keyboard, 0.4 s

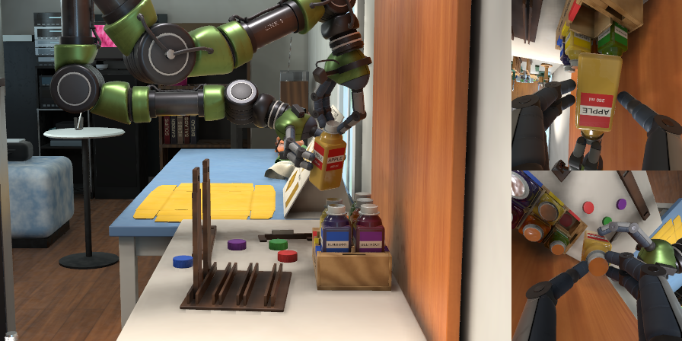R 151 149 1554, -16 91 37, -70 -37 61, 19, tips 0 -18 144, 12 19 147, -12 18 146. L 134 220 1593, 46 47 -76, 87 -6 49, 57, tips 0 37 145, 12 -36 147, -12 -37 146. Base. Camera 425, 0 15 99, 100 0 0

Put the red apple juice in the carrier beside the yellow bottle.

R> x15 L> a9 r9 w14
